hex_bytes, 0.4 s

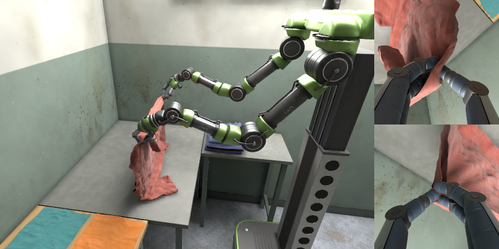R -150 553 1496, -55 81 -18, 59 22 -78, 0, tips 0 -4 144, 12 4 146, -12 7 146. L -207 553 911, -42 84 35, -88 -30 -36, 0, tips 0 7 145, 12 -6 147, -12 -6 147. Base. Camera 1760, 1 46 89, 100 -2 0

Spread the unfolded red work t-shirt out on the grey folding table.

83D85E7C9800800800FFF8008008008008008008008008008377987C4800800800FFF80080080080080080080080080087F7F4800
